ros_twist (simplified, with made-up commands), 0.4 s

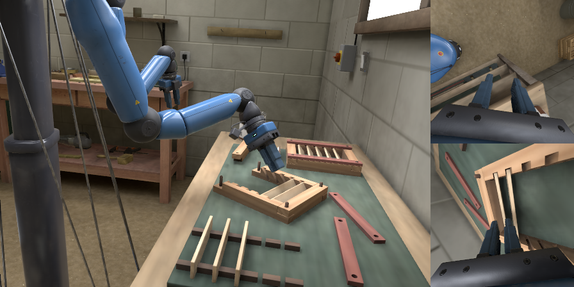R 585 -157 1041, 40 -51 -76, -47 60 -65, 14. L 314 502 1091, 16 19 -97, 76 60 25, 37. Base. Camera 240 -1047 1388, 17 94 -30, 99 -16 6

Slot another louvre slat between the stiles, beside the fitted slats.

right_twist: {linear: {x: 0.000, y: 0.000, z: 0.000}, angular: {x: 0.00, y: 0.00, z: 0.00}}
right_gripper: {position: 0.014}
left_twist: {linear: {x: 0.000, y: 0.000, z: 0.000}, angular: {x: 0.00, y: 0.00, z: 0.00}}
left_gripper: {position: 0.037}
cmd_vel: {linear: {x: 0.007, y: 0.011}, angular: {z: 0.147}}
